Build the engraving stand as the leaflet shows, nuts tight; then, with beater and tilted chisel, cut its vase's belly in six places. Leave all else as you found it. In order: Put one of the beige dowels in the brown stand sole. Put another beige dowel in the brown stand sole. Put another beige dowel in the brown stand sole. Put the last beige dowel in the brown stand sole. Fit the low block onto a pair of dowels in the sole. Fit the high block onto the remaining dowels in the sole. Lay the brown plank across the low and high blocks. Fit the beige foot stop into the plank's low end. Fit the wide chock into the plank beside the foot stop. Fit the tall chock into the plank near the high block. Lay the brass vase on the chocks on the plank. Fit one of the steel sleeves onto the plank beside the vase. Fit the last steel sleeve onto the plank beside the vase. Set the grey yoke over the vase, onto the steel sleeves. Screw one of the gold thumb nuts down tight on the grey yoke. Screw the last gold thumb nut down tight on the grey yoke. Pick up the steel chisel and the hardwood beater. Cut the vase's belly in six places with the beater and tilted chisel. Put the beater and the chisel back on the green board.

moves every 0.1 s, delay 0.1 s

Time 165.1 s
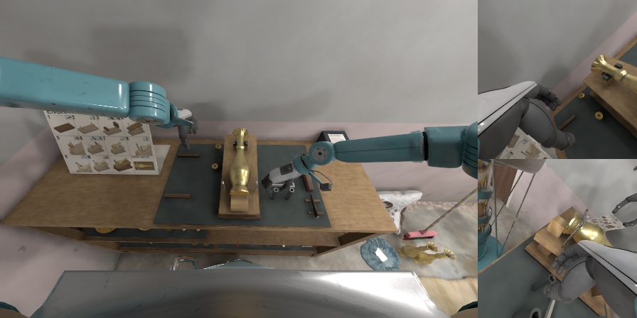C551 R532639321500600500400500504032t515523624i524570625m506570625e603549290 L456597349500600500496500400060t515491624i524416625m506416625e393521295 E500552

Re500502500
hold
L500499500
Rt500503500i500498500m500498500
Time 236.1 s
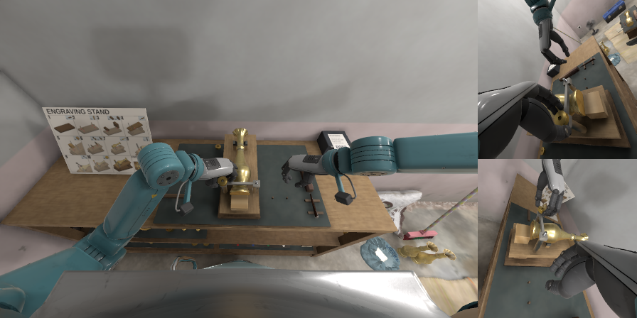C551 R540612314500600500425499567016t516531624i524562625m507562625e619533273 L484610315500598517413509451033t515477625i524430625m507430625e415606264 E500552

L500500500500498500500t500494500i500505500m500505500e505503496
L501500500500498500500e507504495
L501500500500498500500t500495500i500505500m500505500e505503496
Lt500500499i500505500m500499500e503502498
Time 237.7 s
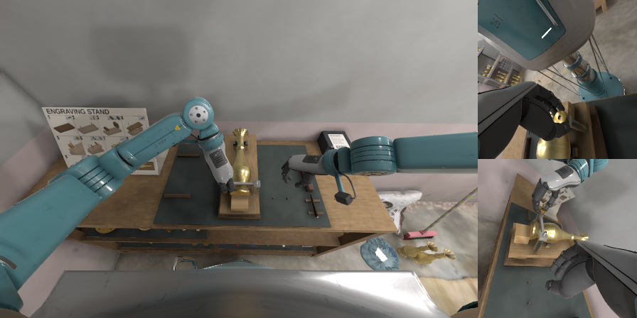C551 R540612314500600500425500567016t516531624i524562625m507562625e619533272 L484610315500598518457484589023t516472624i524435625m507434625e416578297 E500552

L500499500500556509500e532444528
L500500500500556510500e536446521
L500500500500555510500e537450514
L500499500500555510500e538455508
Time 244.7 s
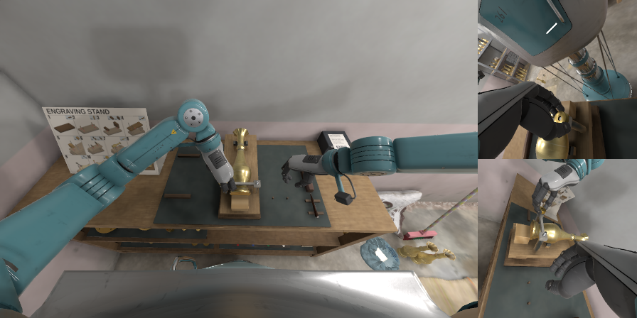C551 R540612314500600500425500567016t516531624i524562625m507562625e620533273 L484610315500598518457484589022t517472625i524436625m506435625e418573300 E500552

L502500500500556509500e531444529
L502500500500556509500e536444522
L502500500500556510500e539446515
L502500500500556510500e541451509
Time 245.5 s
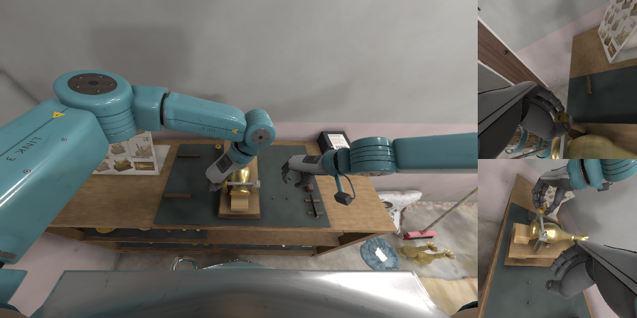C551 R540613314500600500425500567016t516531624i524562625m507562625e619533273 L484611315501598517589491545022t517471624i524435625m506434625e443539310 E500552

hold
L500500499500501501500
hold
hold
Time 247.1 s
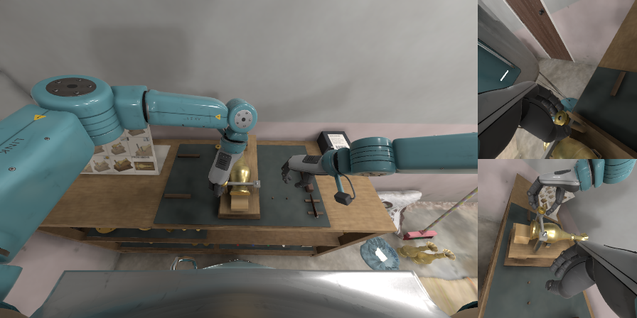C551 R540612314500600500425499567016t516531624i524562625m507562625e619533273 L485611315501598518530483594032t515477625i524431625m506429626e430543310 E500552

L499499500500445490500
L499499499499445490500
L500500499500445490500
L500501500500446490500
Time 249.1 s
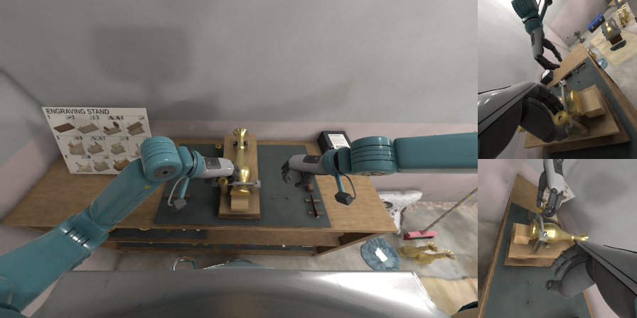C551 R540612314500600500425499567016t516531624i524562625m507562625e620533272 L485610314501598518408508461033t515477625i524430625m506429626e409602269 E500552

hold
hold
Lt500498500m500501500
L501500500500499500500t500494500i500504500m500506500
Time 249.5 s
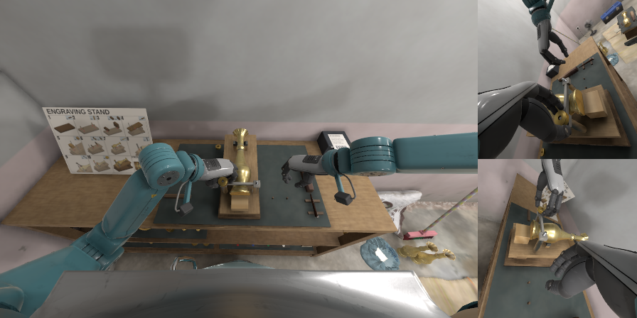C551 R540612314500600500425499567016t516531624i524562625m507562625e619533273 L485611314500598518412509453033t515477625i524430625m506429626e414606264 E500552

L501500500e505503498
L501500500500498500500t500494500i500504500m500506500e507505496
L501500500500498499500t500500499i500505500m500501499e506504496
L500500500t500500499m500500499
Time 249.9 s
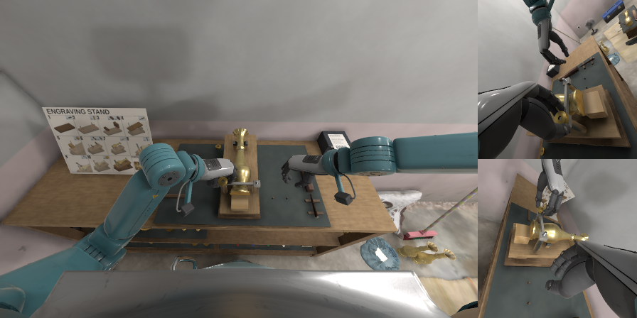C551 R540612314500600500425499567016t516531624i524562625m507562625e619533273 L485610314500598518413509451026t515474625i524433625m506434626e416607263 E500552

L500500500500501500500i499505500
L500500500500511502500t500493499i499501499m500503499e505500503
L500500500500523505500t501486497i499503498m500507498
L500500500500538507500t501484496i499505498m500507498
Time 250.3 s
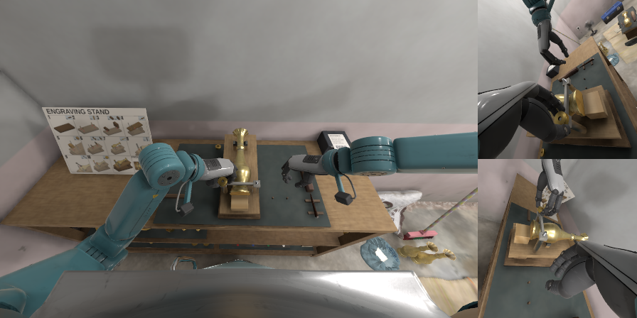C551 R540612314500600500425499567016t516531624i524562625m507562625e619533273 L485610314500598517408507460024t515474624i524436625m506434625e417606265 E500552

L499500500500550509500t500484496m500507498
L499500501500555509500t500483496i499506499m500508498
L500499501500555509500t500482495i499507498m499509497
L501499501500556510500t500481495e501459547
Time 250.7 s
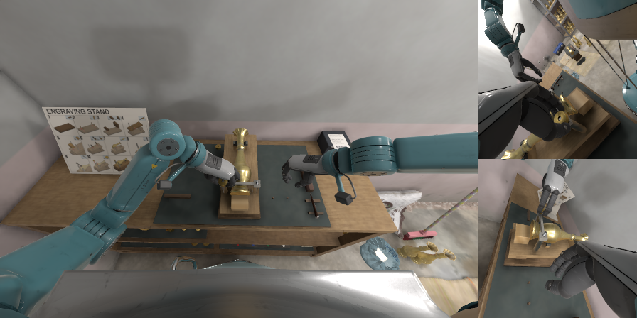C551 R540612314500600500425499567016t516531624i524562625m507562625e620533273 L485610314500598518402496520022t516473624i524436625m507434625e414599277 E500552

L501500501500556510500t499481494e499446551
L501500501499555510500e506441548
L501499501499555510500e516442542
L501499501500556510500e525442535
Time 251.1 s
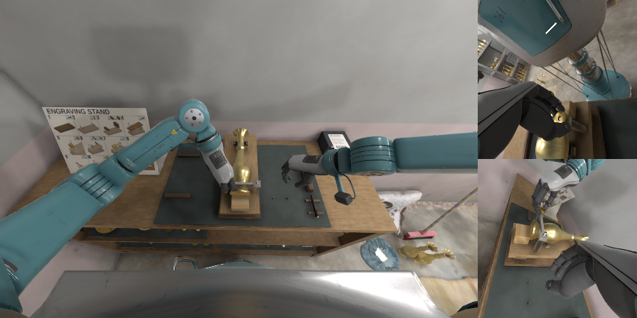C551 R540612314500600500425500567016t516531624i524562625m507562625e620533273 L484611314500598518458484589022t518472624i524437625m506435625e418573301 E500552

L501500500500556509500t497481494e530444528
L502500500500555510500e536444522
L502500500500555510500e541444516
L502500500500556510500e539454508
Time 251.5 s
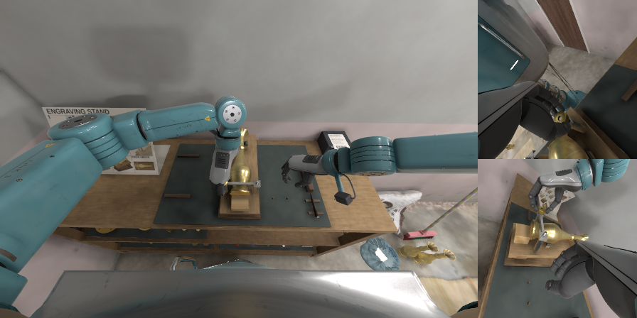C551 R540612314500600500425500567016t516531624i524562625m507562625e620533273 L484610315501598518538483591022t518472624i524436625m506435625e433549310 E500552

L501500500500554510500t496482494m500509496e536465503
L501500500500545508500
L501500499500532506500
L501500499500518503500
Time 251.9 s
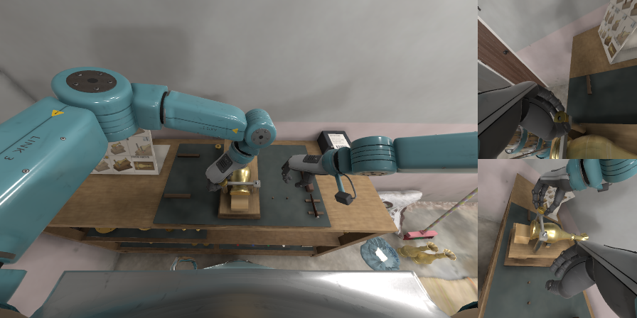C551 R540612314500600500425500567016t516531624i524562625m507562625e619533272 L484610315501598517586490549022t516472624i524436625m506434625e442540310 E500552

hold
Lt496483495m500510496
hold
Lt497487496i499506498m500508497
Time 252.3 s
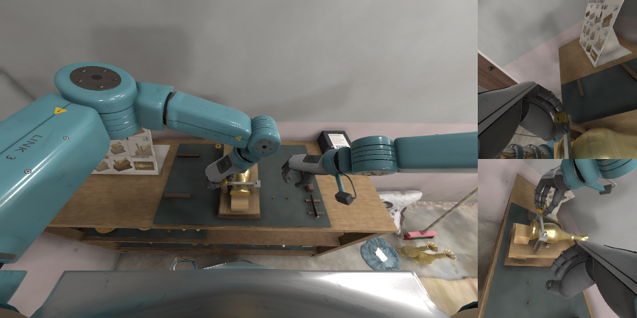C551 R540612314500600500425499567016t516531624i524562625m507562625e619533272 L485610315501599517593493535022t515472624i524436625m506434625e443539310 E500552

L500500498500502501500t500495499i500502500m500503499
L500500498500504501500t501500500i500499500m499500500
L501500498500504501500t501501500i500498500m500499500
L501500499500501500500t500501500i500498500m500498500
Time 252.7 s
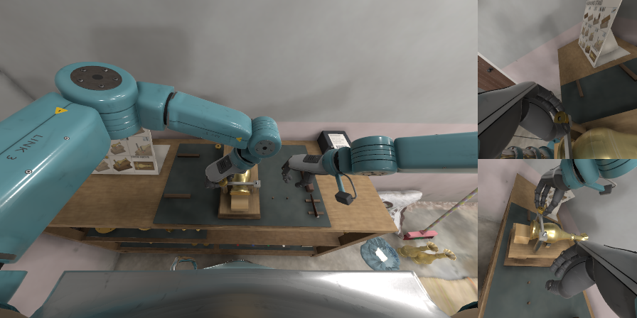C551 R540612314500600500425499567016t516531624i524562625m507562625e619533272 L484610315501599517595494532025t516474625i524435625m506433625e444539310 E500552

L500500499500490498500t499502500i500498500m500497500
L499500500500477496500t499503500i500497500m500496500
L499501500500462493500i500497500m500498500
L500501500500451491500
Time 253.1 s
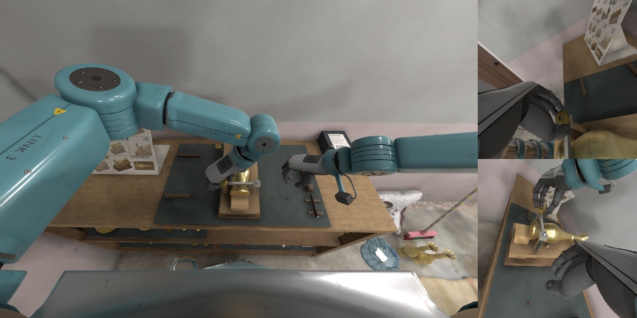C551 R540612314500600500425499567016t516531624i524562625m507562625e619533272 L484610315501599517585490552031t516476625i524432625m506429625e440541311 E500552

L500500500500446491500
L499500500500445491500i500499500
L499500500500445490500
L500500500500446490500e453504491
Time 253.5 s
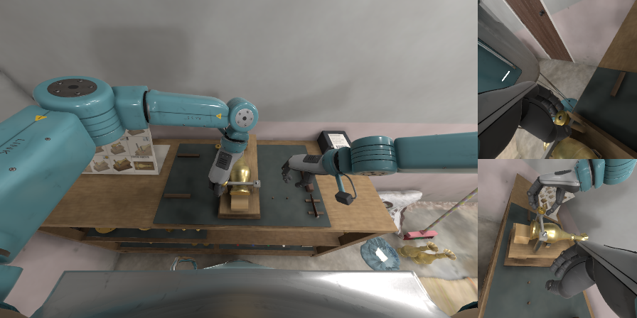C551 R540612314500600500425499567016t516531624i524562625m507562625e619533272 L484610315500598518521483596033t516477625i524430625m506429625e425545310 E500552

L500500499500446490500
L500500499500445490500
L500501499500445490500
L500500500500446490500
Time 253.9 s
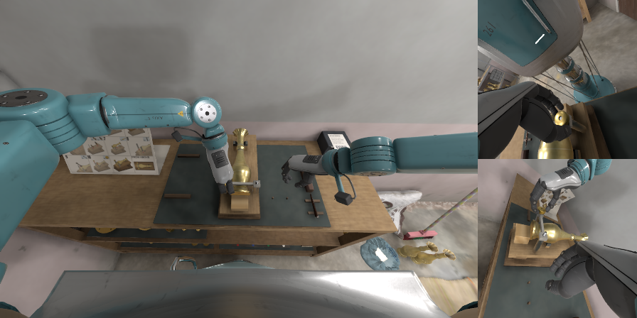C551 R540612314499600500425499567016t516531624i524562625m507562625e619533273 L485611315500598518442485580033t516477625i524430625m506429625e406546304 E500552

L500500500501450490500
L500500499501454491500
L500500498500464493500e479504486
L501500499500477495500
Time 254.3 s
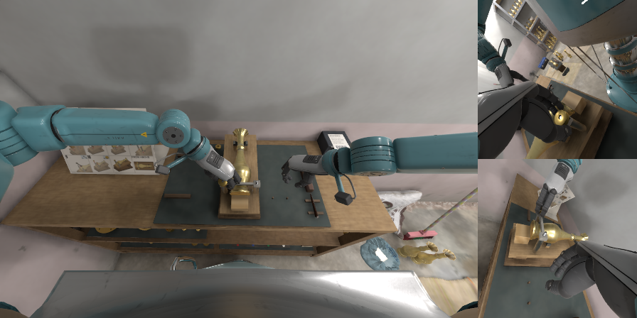C551 R540612314499600500425499567016t516531624i524562625m507562625e619533273 L484611315499598518403495523033t516477625i524430625m506429625e393546298 E500552

L501500499500486497500e492512493
L501499499500490497500e496514494
L503500498500492498500e497537489
L502500499500491498500e499561480
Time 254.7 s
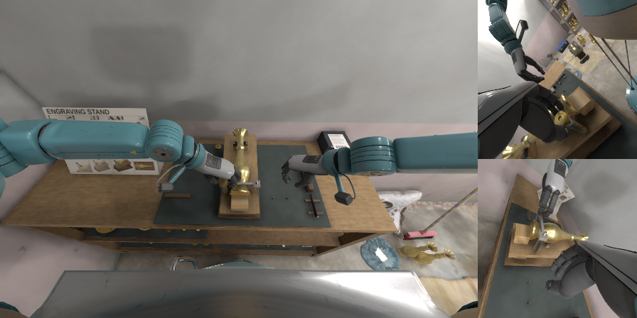C551 R540612314500600500425499567016t516531624i524562625m507562625e619533273 L485610314500598518400500502033t516477625i524430625m506429625e391555294 E500552

L500501500500490498500t499500500e504567475
L498501501501490499500e510560474
L499500501501490499500e515552475
L500500501500489498500e518545476
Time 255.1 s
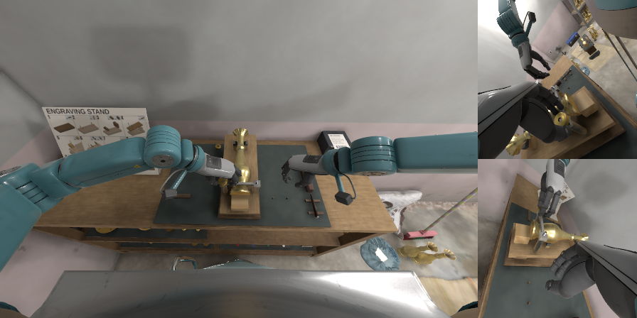C551 R540612314500600500425499567016t516531624i524562625m507562625e620533273 L485610314501598517401503489034t515478625i524430625m506429625e393575286 E500552

L500500500500490498500e520539477
L501500500501486498500e531546470
L501500500501479497500e547554460
L500501500500480497500e542541465
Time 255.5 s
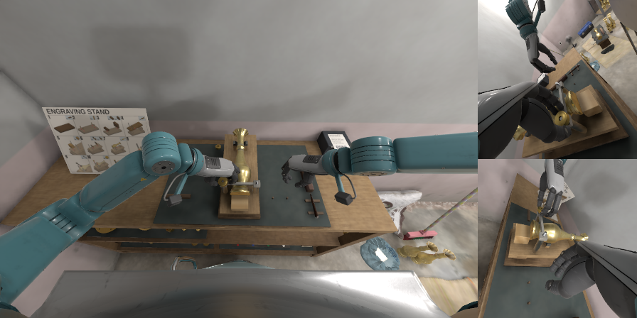C551 R540612314500600500425499567016t516531624i524562625m507562625e620533273 L485610314501598518404506472033t515478625i524430625m506429625e402594275 E500552

hold
hold
hold
L501499499500500500500t500498500
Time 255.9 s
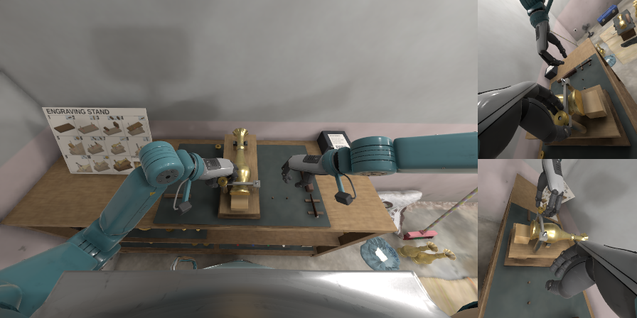C551 R540612314500600500425499567016t516531624i524562625m507562625e619533273 L485611315500598517411508456033t515478625i524430625m506429625e412604266 E500552

L500499499500499500500t500494500i499505500m501505500e506503496
Le509506493
L500501501500498500500t500495500i500505500m500505500
L500500501t500500499i500505500m500501500e508505495
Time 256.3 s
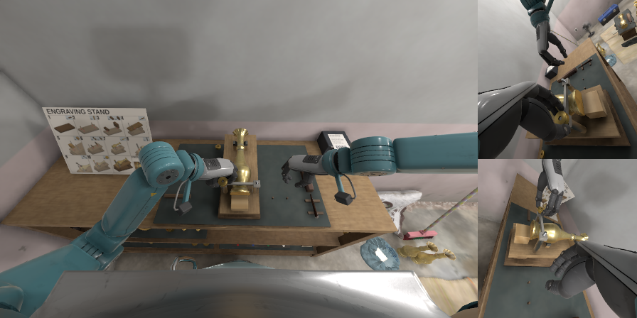C551 R540612314500600500425499567016t516531624i524562625m507562625e619533273 L485610314500598517411508455026t515474625i524434625m507433626e415606264 E500552

L500500500500499500500t501493498i500502499m500503498
L500500500500501500500t502481495i499507498m500508497
L500500500500511502500t503470490i498512496m499513495e504501502
L500500500500523504500t503468488i498514495m499514494
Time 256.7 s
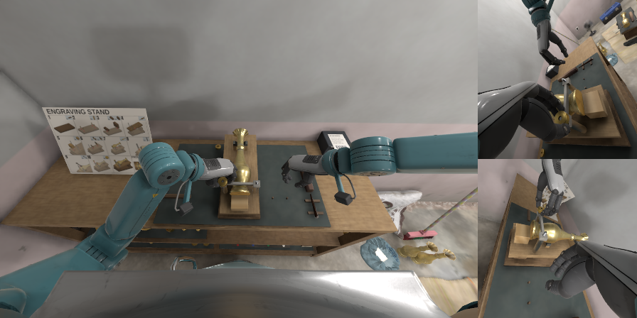C551 R540612314500600500425499567016t516531624i524562625m507562625e619533273 L484611315500598517411508456023t515472624i524435625m507434625e417607263 E500552

L501500500500538507500i498515495m499515494
L500500501500550509500
L500500501500556509500
L501500501500557509500i497513496e500466546
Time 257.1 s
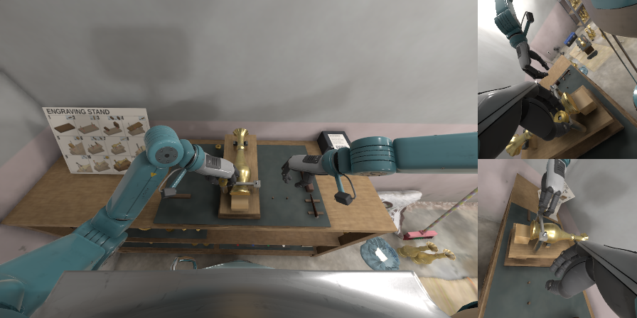C551 R540612314500600500425499567016t516531624i524562625m507562625e620533273 L484611315500598518400499503021t516471624i525436625m506435625e415601273 E500552

L501500500500557510500e499455550
L501500500500556510500e501446550
L501500500500556510500e509442546
L501500500500556510500e520441541
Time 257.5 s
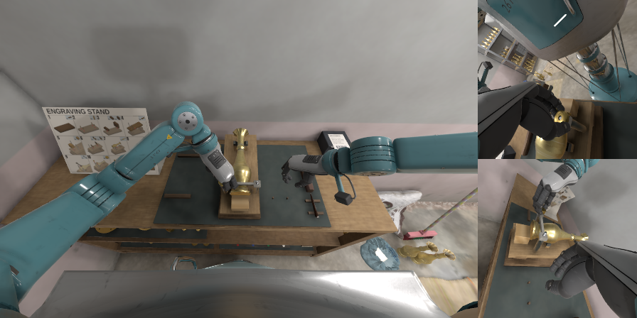C551 R540612314500600500425500567016t516531624i524562625m507562625e620533273 L485611315501598518444485582021t517471624i524436625m506435625e417577297 E500552

L501500500499556510500e527442534
L501500500499554510500t499470488i498514495e532445526
L500500500500545508500e529456517
L500500500500533506500e522468510
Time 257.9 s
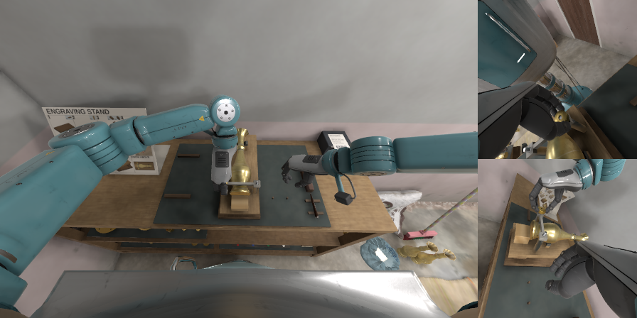C551 R540612314500600500425500567016t516531624i524562625m507562625e619533273 L485611315501598518521483596021t518471624i524435625m506435625e428556308 E500552

L500500500500518503500
hold
hold
Lt497470488
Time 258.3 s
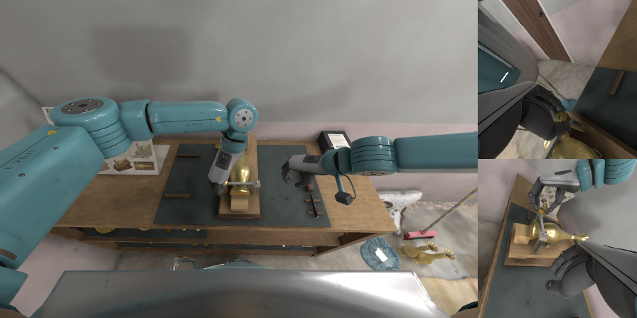C551 R540612314500600500425499567016t516531624i524562625m507562625e619533273 L485610315501598517542484589021t518471624i524435625m506435625e431551310 E500552

hold
L499500500
hold
L499501500
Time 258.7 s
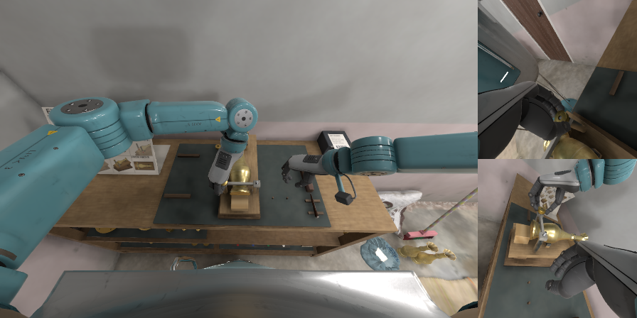C551 R540612314500600500425499567016t516531624i524562625m507562625e619533273 L484610315501598518542484589021t517471624i524436625m506435625e431551310 E500552

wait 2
L499500500500508502500t496470488e506490502
L499500500500515503500e511484503
L499501500500512502500
L499501500500505501500
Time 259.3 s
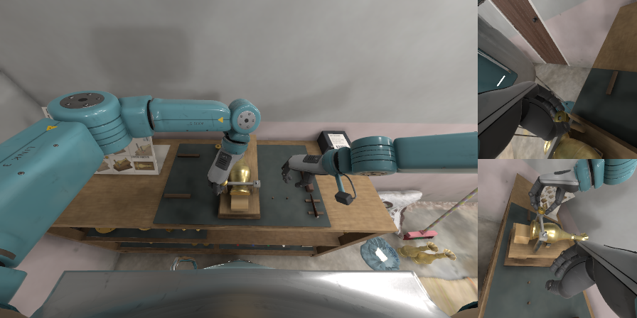C551 R540612314500600500425499567016t516531624i524562625m507562625e619533273 L484610315501598517553485583021t516471624i524436625m505435625e433547310 E500552

hold
hold
L499500500500508502500
L499500500500514503500e510492501
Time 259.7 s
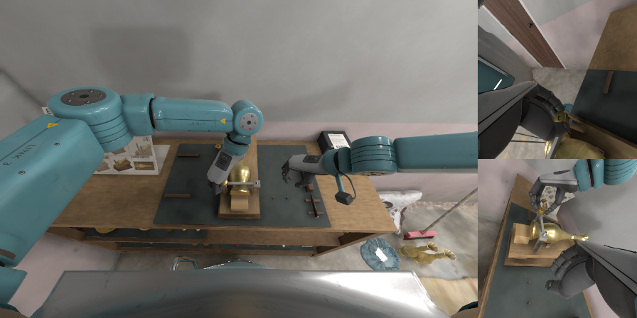C551 R540612314500600500425499567016t516531624i524562625m507562625e619533273 L484610315501598517556485582021t516471624i524436625m505435625e434547310 E500552

L499501500500511502500
L499501500500505501500
hold
hold
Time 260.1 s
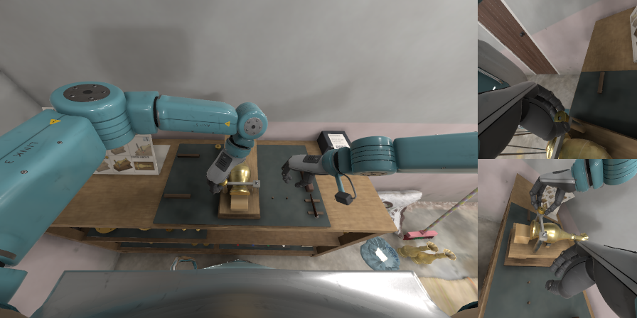C551 R540612314500600500425499567016t516531624i524562625m507562625e619533273 L484610315501598517565486574021t516471624i524436625m505435625e436545311 E500552

L499500500500508502500
L499501500500515503500t496470488e508491500
L499501500500512502500
hold
